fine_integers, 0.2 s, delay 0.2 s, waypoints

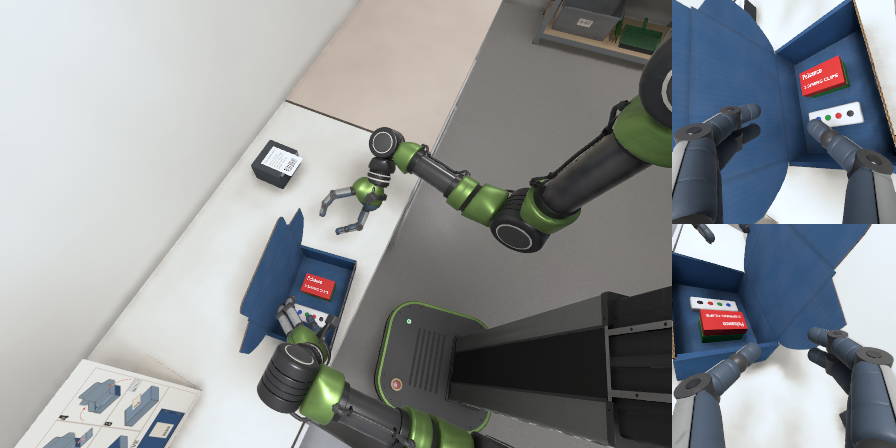R 493 -188 171, 63 69 -35, 73 -38 57, 48, tips 0 -33 145, 12 32 147, -12 32 147. L 495 57 179, 46 -59 -67, -71 21 -67, 47, tips 0 33 145, 12 -32 147, -12 -32 147. Base. Camera 355 138 903, 16 -39 -91, -96 -29 -4
49331,-18830,17069,-18392,-16931,-17365,4771,0,-3286,14494,1151,3203,14711,-1152,3186,14658,49459,5701,17892,-14727,23722,-12402,4738,0,3286,14520,1152,-3159,14675,-1151,-3166,14701,0,0,0

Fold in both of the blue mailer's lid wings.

51995,-19483,18672,-20173,-12275,-16861,4736,0,-3313,14498,1152,3192,14717,-1151,3185,14700,50029,8829,20623,-18685,20532,-14353,4741,0,3310,14500,1151,-3212,14702,-1151,-3216,14633,-8,13,3
